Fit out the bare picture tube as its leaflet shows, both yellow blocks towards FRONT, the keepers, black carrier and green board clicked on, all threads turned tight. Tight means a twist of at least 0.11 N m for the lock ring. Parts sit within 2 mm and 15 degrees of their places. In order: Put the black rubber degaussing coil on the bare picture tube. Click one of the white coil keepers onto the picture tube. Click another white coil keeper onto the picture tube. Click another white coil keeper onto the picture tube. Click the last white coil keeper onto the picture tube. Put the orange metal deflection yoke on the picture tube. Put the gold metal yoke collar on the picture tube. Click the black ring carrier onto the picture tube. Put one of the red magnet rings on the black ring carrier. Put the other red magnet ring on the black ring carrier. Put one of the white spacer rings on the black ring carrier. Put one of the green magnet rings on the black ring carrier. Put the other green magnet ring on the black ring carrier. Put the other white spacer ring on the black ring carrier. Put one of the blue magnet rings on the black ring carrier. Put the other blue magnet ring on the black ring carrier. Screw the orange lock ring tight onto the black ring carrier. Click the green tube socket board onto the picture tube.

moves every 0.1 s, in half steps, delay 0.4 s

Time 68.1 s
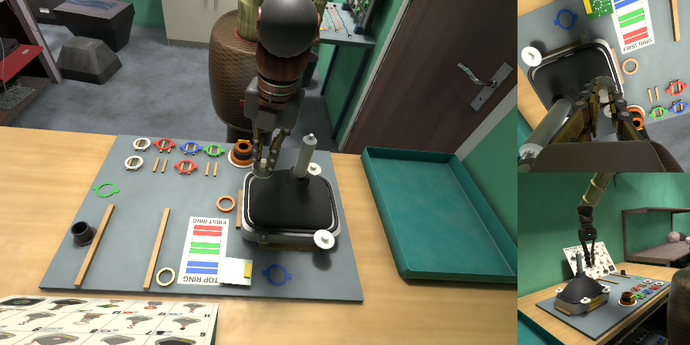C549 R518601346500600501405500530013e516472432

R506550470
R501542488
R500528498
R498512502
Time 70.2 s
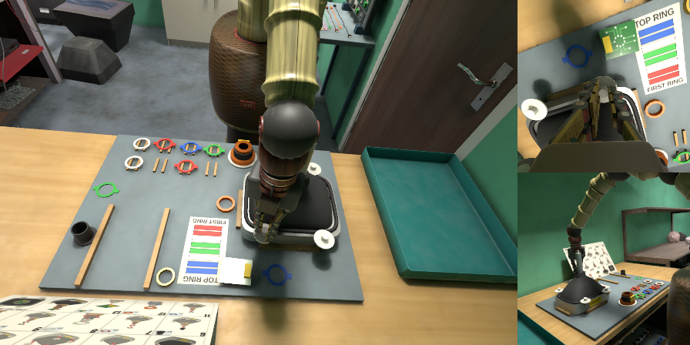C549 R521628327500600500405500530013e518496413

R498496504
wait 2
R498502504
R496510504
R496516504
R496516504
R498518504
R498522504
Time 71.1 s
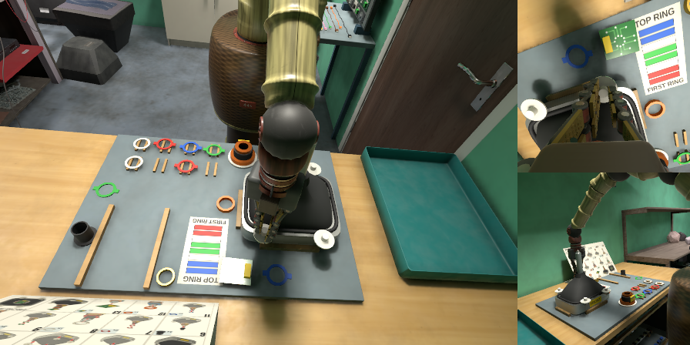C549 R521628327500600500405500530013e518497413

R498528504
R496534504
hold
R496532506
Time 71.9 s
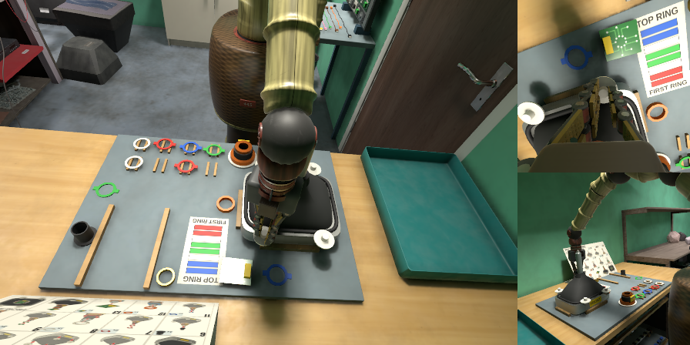C549 R522630327500600499405500530013e518499411

R496498506
R496492506
hold
hold
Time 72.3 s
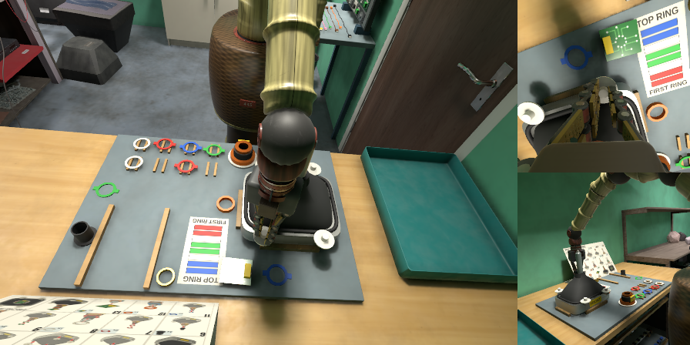C549 R522631327500600500405500530013e518499411

R496492506500500500513
hold
hold
hold
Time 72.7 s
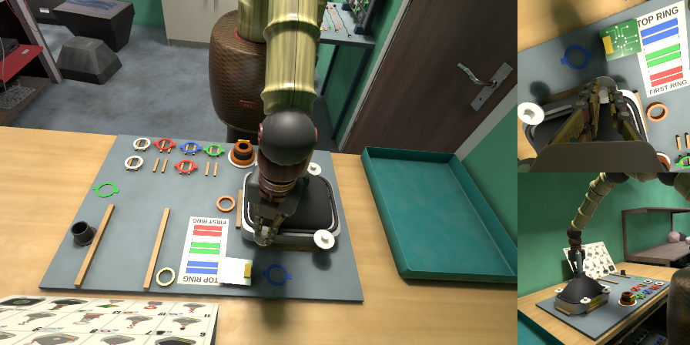C549 R522631327500600500405500530013e518498412

hold
hold
hold
hold
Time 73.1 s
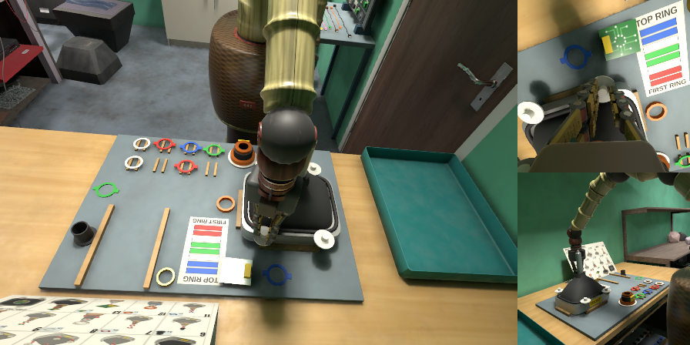C549 R521630328500600500405500530025e518497413

hold
hold
R498482502500500500540
R498466502500500500540
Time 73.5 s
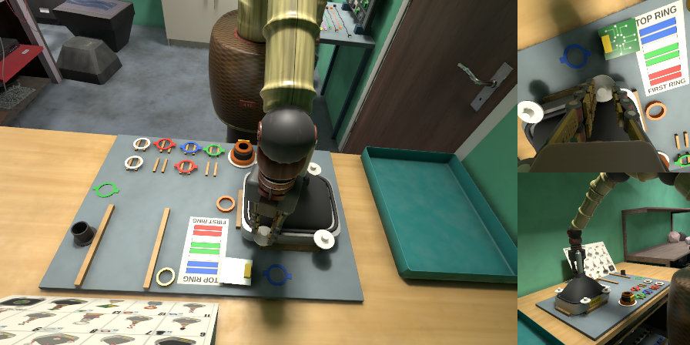C549 R521630327500600500405500530026e518497412

R496444504500496500540
R493430512500490500540
R485422525500488500540
R478424541500488498535
R471438560500488498500
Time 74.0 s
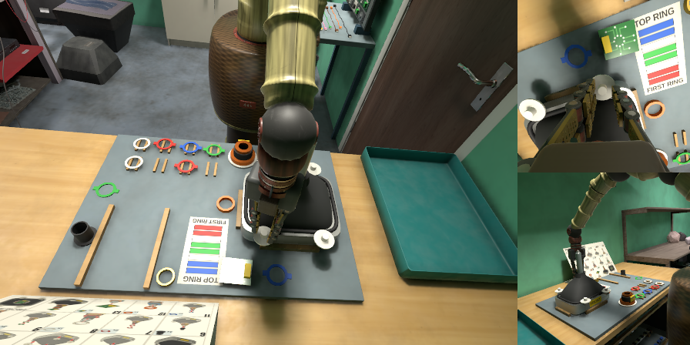C549 R521626327500600500405500530030e518494414

R466456576500488500500
R465480592502488502500
R466498600502488500500
R470514606502488500500
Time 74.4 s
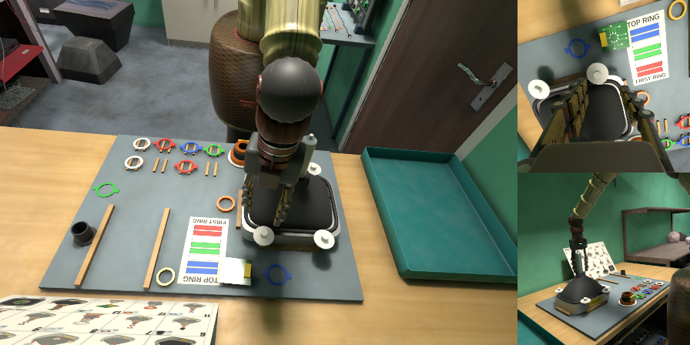C549 R518611333500600499402501522062e515481424

R474522606502488500500
R478530603502488500500
R484536601502488500500
R488540601500488500500
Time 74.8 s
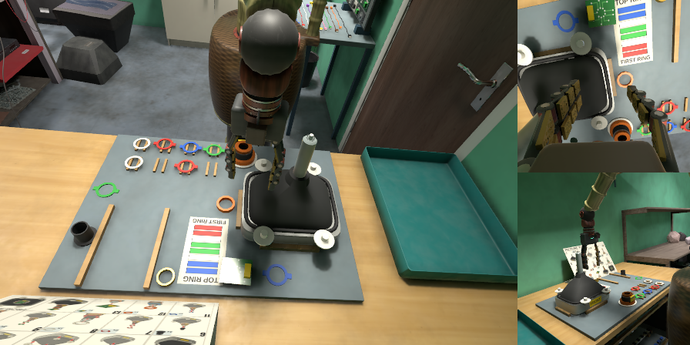C549 R511608353500600499401501513075e512470436

R492544601500488500500
R496546600502488500500
R499546594502486502500
R503540580500486502500
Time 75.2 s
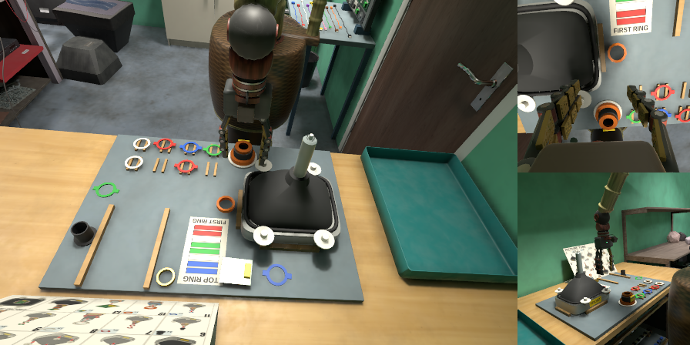C549 R507615374500600500400501503075e511466445

R506534566500488500500
R505524548502488498500
R502514530502490500500
R501504516500494500500
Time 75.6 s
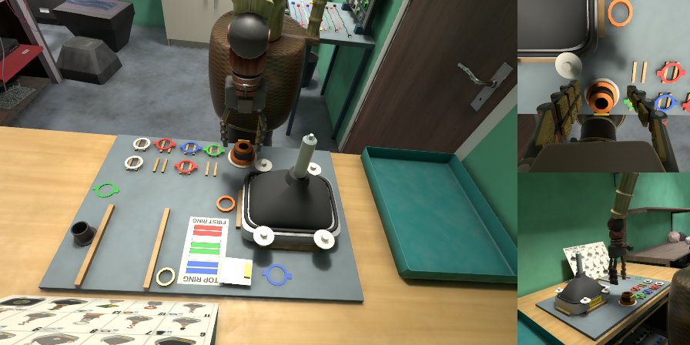C549 R506626394500600500400500494075e510466449

hold
R498496502
hold
hold
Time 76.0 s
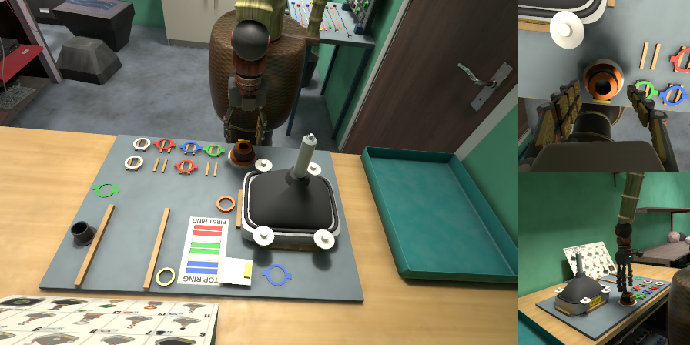C549 R507631403500600500401500486075e511467449

hold
R500498502
R500498500
hold
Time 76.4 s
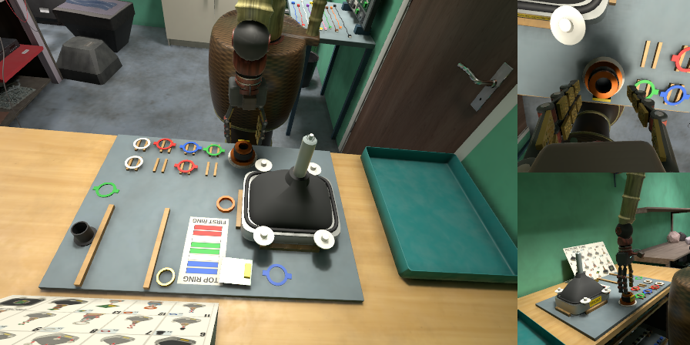C549 R507631403500600500401500486075e510467449

hold
R498498502
hold
R498504502500506500500
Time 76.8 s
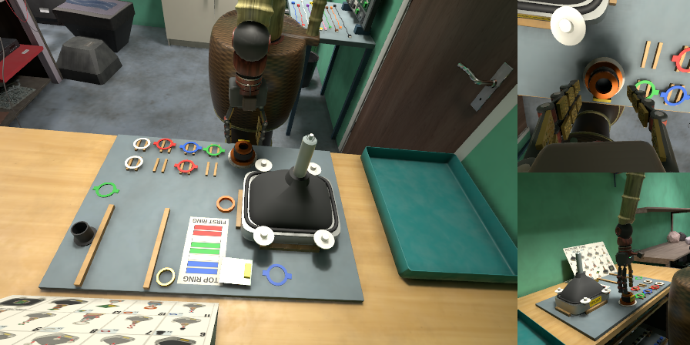C549 R508631403500600500401500486075e511467449

R500514502500520500500
R500528500500524500500
R500538500500518500500
R498538502500510500500
R498528502
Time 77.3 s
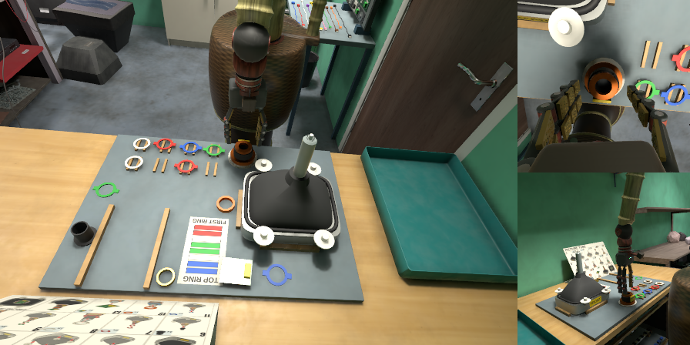C549 R508633403500600500400500492075e510468447

R498514504
hold
hold
hold
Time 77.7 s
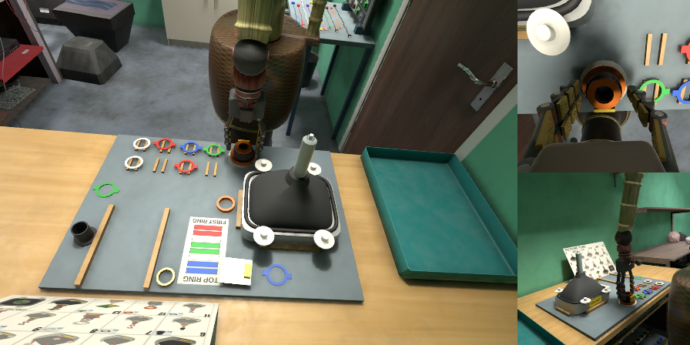C549 R508641403500600501400500501076e510474442

R498498500500500500473
hold
hold
hold
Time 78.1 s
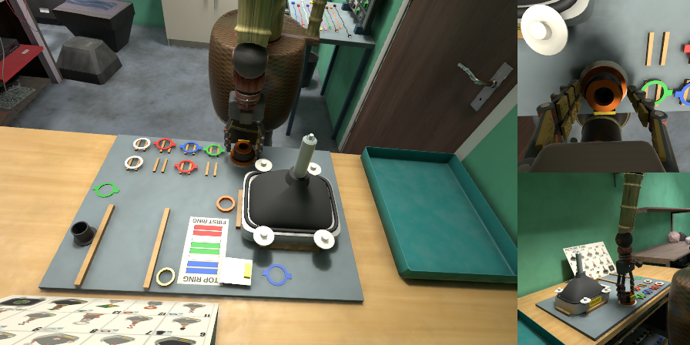C549 R508641403500600500400500501075e510474441

hold
hold
hold
hold
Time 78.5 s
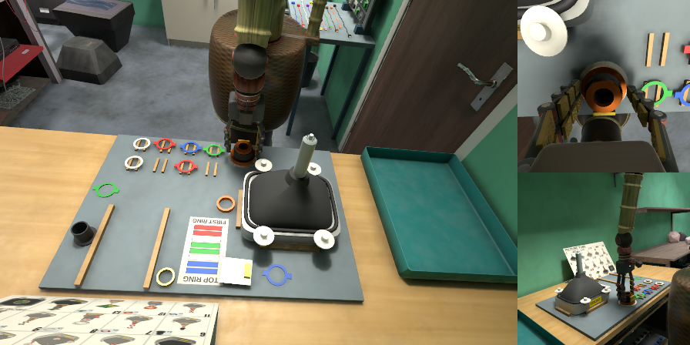C549 R508641403500600500400500501068e510475441

hold
hold
hold
hold
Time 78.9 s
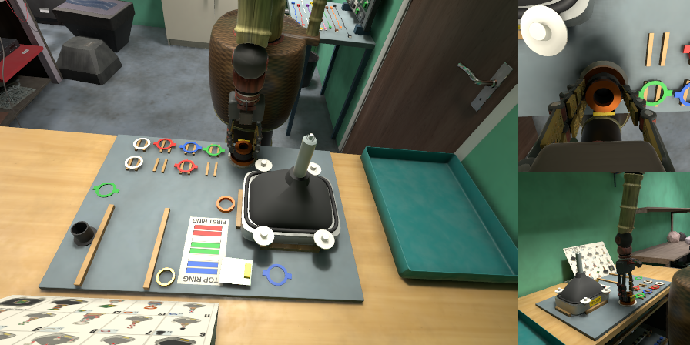C549 R508641403500600500400500501057e510475441

R500484502
R500468502
R498446500
R498428498
R500410492
